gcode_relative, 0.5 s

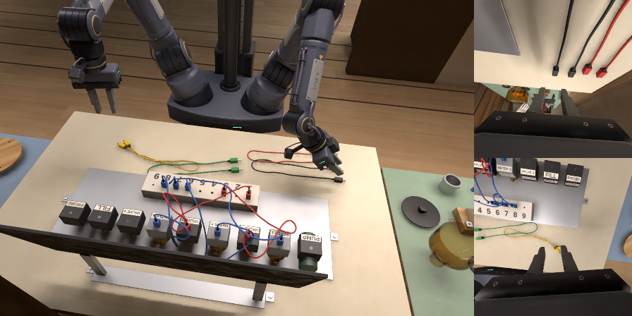R 445 -274 245, 10 1 -100, 21 -98 1, 31. L 402 404 77, -3 68 -73, -100 -5 0, 31. Base. Camera 1043 158 797, -65 -7 -75, -14 99 3

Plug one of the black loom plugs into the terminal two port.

T1 G91 G1 X-27.4 Y-19.6 Z9.2 A-0.9 B4.3 C-10.7 S30.8
T2 G91 G1 X-2.3 Y8.4 Z-8.8 A1.3 B0.2 C-3.0 S30.8
